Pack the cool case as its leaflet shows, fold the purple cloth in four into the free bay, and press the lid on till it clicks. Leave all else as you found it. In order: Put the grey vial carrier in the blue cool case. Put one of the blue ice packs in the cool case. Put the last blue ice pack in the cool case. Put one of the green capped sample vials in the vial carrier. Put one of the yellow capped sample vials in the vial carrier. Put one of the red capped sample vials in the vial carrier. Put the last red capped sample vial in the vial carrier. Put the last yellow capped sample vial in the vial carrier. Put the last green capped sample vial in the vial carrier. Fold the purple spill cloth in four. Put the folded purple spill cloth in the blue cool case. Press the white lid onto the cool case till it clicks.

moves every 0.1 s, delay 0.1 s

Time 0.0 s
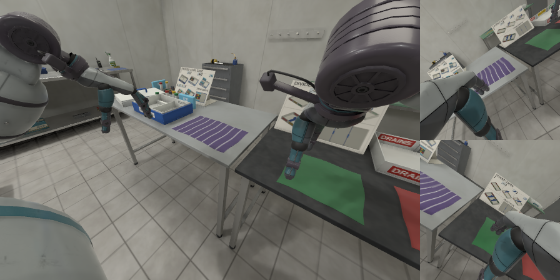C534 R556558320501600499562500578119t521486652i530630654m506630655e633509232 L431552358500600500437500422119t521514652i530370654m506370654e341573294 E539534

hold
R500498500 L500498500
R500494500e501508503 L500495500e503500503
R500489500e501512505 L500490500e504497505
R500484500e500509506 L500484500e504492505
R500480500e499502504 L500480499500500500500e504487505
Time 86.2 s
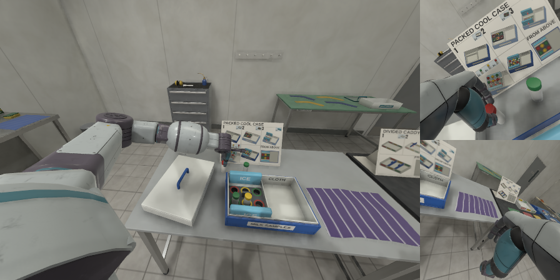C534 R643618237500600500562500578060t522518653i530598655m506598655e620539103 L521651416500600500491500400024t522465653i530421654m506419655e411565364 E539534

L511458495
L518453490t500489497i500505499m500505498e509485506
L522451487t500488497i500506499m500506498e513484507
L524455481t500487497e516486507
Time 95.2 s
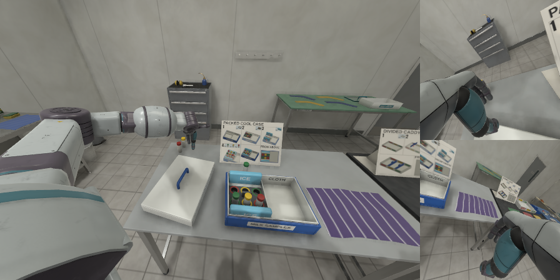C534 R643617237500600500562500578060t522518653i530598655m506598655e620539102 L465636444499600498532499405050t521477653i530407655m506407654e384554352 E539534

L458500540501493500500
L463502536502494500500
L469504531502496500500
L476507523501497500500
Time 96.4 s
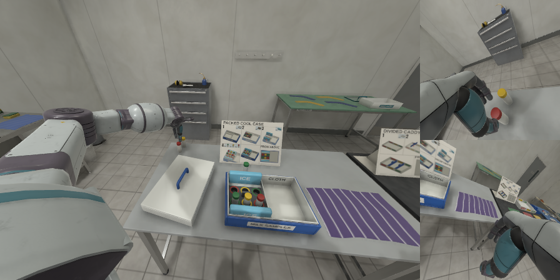C534 R643617236500600500562500578060t522518653i530598655m506598655e619539102 L440639467500600500542500409050t521477653i530407655m506407654e385556352 E539534

L497516504e505501503
L497522504
L498523502
L499521501
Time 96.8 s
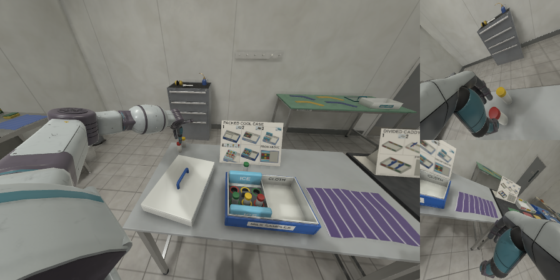C534 R643617237500600500562500578060t522518653i530598655m506598655e619539102 L439644468500600500542500409050t521477653i530407655m506407654e387556353 E539534

L499517500
L499510500
hold
hold
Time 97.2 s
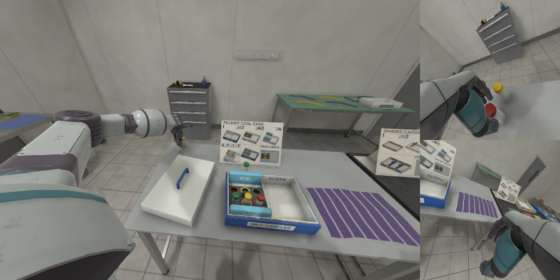C534 R643617236500600500562500578060t522518653i530598655m506598655e619539102 L439651469500600500542500409050t521477653i530407655m506407654e389559354 E539534

hold
Lt500498500i500501500m500502500
Lt500495500i500505500m500505500
Lm500505500
Lt500496500i500505500m500505500
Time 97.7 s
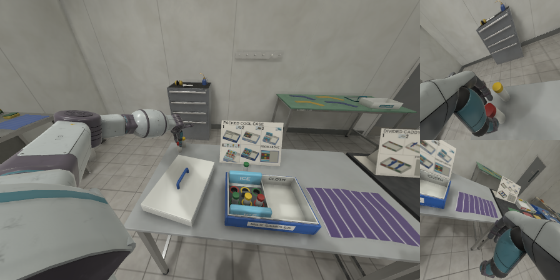C534 R643617236500600500562500578060t522518653i530598655m506598655e619539102 L439651469500600500542500409043t521474653i530410655m506410654e389559354 E539534

Lt500497500i500505500m500505500
Lt500497500i500505500m500505500
Lt500497500i500505500m500505500
Lt500497500i500505500m500505500
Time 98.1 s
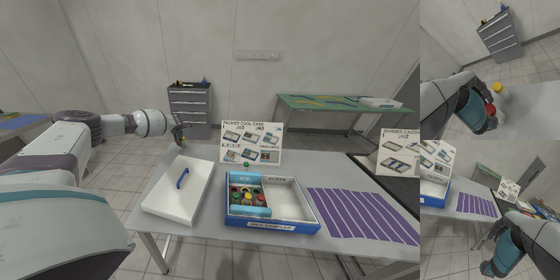C534 R643617237500600500562500578060t522518653i530598655m506598655e619539102 L439651469500600500542500409034t522470653i530415655m506416654e389559354 E539534

Lt500497500i500505500m500505500
Lt500496500i500505500m500505500
Lt500501500i500505500m500499500
Lt500498500i500501500m500501500
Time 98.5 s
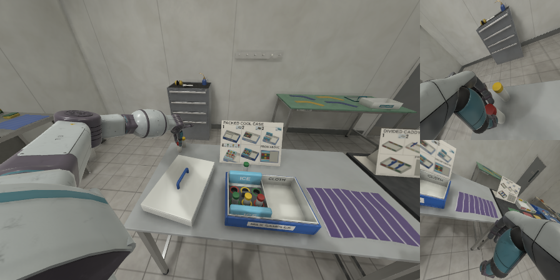C534 R643617237500600500562500578060t522518653i530598655m506598655e619539102 L439651469500600500542500409027t522468653i530421655m506421655e389559354 E539534

Lt500493499i500503499m500503499
Lt501490498i500504498
L500499500
L500487500t500491498i499506499m500505499
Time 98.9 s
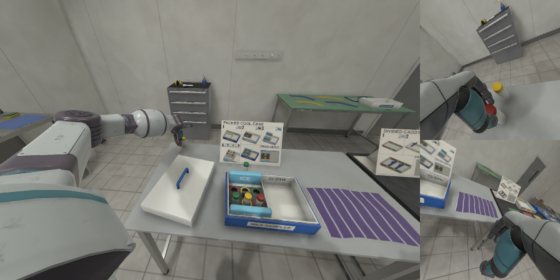C534 R643617237500600500562500578060t522518653i530598655m506598655e619539102 L439651469500600500542500409025t522467653i530422655m506421655e389559354 E539534

L502474499
L509464491t500491498m500505498
L518463481500501500500
L528468470500504500500t500489498i500507498
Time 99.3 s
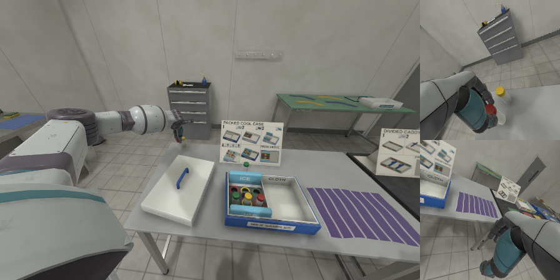C534 R643617236500600500562500578060t522518653i530598655m506598655e619539102 L441641466500600500542500409025t522467653i530422655m505421655e386556353 E539534

L535476463500507500500t500488497m501505498e489490493
L539483459500508500500i500508497e492491495
L540486459499508500500
L540489458498507500500
